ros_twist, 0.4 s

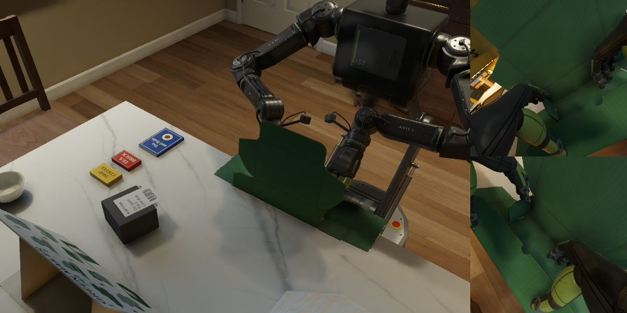R 495 -64 774, -19 14 -97, 89 45 -11, 83, tips 16 -4 124, 21 92 126, 6 96 124, -12 90 121, -28 91 108. L 484 90 818, 22 -2 -98, -97 -6 -22, 96, tips 15 10 124, 21 -104 125, 4 -103 124, -12 -104 122, -28 -102 103. Base. Camera 1386 457 1713, -61 -48 -64, -62 78 1

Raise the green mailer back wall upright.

right_twist: {linear: {x: 0.000, y: 0.000, z: 0.000}, angular: {x: 0.00, y: 0.00, z: 0.00}}
right_gripper: {position: 0.068}
right_thumb: {thumb_x: 0.000, thumb_y: 0.000, thumb_z: 0.000}
right_index: {index_x: 0.000, index_y: 0.000, index_z: 0.000}
right_middle: {middle_x: 0.000, middle_y: 0.000, middle_z: 0.000}
right_ring: {ring_x: 0.000, ring_y: 0.000, ring_z: 0.000}
right_little: {little_x: 0.000, little_y: 0.000, little_z: 0.000}
left_twist: {linear: {x: -0.010, y: -0.001, z: -0.009}, angular: {x: 0.00, y: 0.00, z: 0.00}}
left_gripper: {position: 0.085}
left_thumb: {thumb_x: 0.000, thumb_y: 0.000, thumb_z: 0.000}
left_index: {index_x: 0.000, index_y: 0.000, index_z: 0.000}
left_middle: {middle_x: 0.000, middle_y: 0.000, middle_z: 0.000}
left_ring: {ring_x: 0.000, ring_y: 0.000, ring_z: 0.000}
left_little: {little_x: 0.000, little_y: 0.000, little_z: 0.000}
cmd_vel: {linear: {x: 0.000, y: 0.000}, angular: {z: 0.000}}
